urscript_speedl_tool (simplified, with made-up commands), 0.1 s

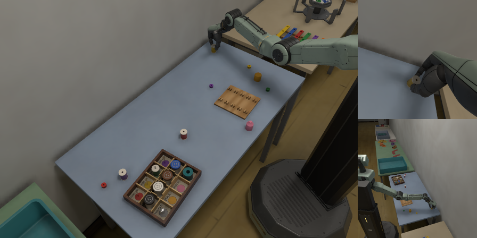R 167 980 1356, 0 100 0, -47 0 88, 12, tips 19 33 148, 21 76 150, 8 53 84, -13 49 74. Base. Camera 1025, -3 77 64, 100 4 0

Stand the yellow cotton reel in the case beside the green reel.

speedl(in_tool([0.153, -0.117, -0.037, -0.02, 0.02, -0.23]), a=5)
rq_move(255)
set_thumb([0.000, 0.000, 0.000])
set_index([0.000, 0.000, 0.000])
set_middle([0.000, 0.000, -0.013])
set_ring([0.000, 0.011, -0.014])
set_base([0.000, 0.000, 0.00])
